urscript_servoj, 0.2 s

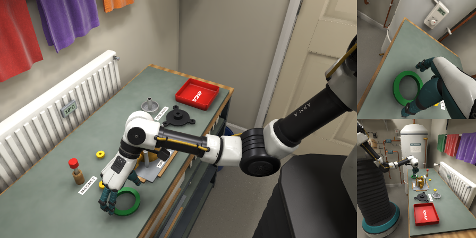R joints 21 6 83 36 -82 -54, 510 -188 58, -1 0 -100, 58 82 0, 96, tips 15 -10 124, 24 104 125, 6 104 125, -10 40 65, -22 39 59. Torso joints 447. Base. Camera 336 234 756, 3 -74 -67, -100 -6 2
servoj([0.3611, 0.1133, 1.4455, 0.6337, -1.4309, -0.9455])
rq_move(0)
set_thumb([0.015, -0.010, 0.124])
set_index([0.024, 0.104, 0.125])
set_middle([0.006, 0.104, 0.125])
set_ring([-0.010, 0.040, 0.065])
set_little([-0.022, 0.039, 0.059])
set_torso([0.447])
set_base([0.000, 0.000, 0.0000])

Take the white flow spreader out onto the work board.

rq_move(15)
set_index([0.019, 0.105, 0.125])
set_middle([0.005, 0.077, 0.118])
set_ring([-0.010, 0.040, 0.066])
set_little([-0.021, 0.039, 0.059])
set_base([0.000, 0.000, -0.0003])
